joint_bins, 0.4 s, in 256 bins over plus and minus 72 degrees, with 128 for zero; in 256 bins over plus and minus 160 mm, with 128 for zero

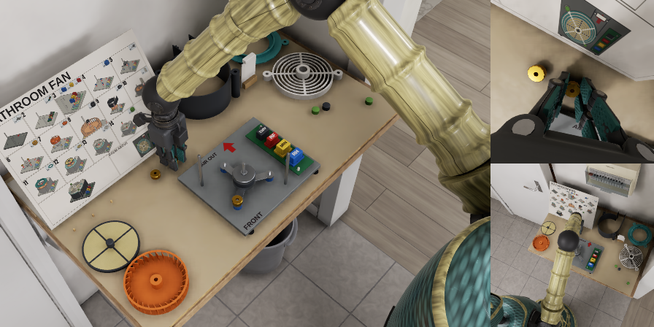R joints 127 9 8 91 -20 -38 18, 820 -232 886, 0 0 -100, -8 -100 0, 21. Torso joints 648. Base. Camera 242 423 2008, 29 -52 -80, -87 -49 0

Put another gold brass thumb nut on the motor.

131 129 128 129 128 127 126 0 128 128 128 128
